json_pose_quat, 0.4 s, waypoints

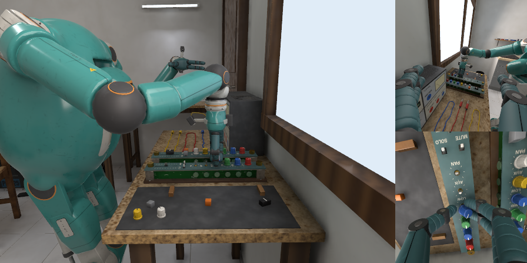R 470 -153 61, 1 0 -100, 11 99 0, 15, tips 0 -16 145, 12 13 145, -12 18 146. L 368 293 339, 29 -96 -7, -96 -29 4, 126, tips 0 75 145, 12 -74 147, -12 -74 147. Base. Camera 425 -809 314, -1 97 -25, 100 1 -2
{"right": {"position": [0.470, -0.153, 0.061], "rotation": [0.005, 0.055, 0.998, 0.000], "gripper": 0.015, "thumb": [0.000, -0.016, 0.145], "index": [0.012, 0.013, 0.145], "middle": [-0.012, 0.018, 0.146]}, "left": {"position": [0.368, 0.293, 0.339], "rotation": [0.419, 0.597, -0.424, 0.537], "gripper": 0.126, "thumb": [0.000, 0.075, 0.145], "index": [0.012, -0.074, 0.147], "middle": [-0.012, -0.074, 0.147]}, "base": [0.000, 0.000, 0.000]}

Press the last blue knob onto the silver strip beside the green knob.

{"right": {"position": [0.470, -0.153, 0.062], "rotation": [0.005, 0.055, 0.998, -0.001], "gripper": 0.016, "index": [0.012, 0.015, 0.146]}, "left": {"position": [0.368, 0.293, 0.340]}}
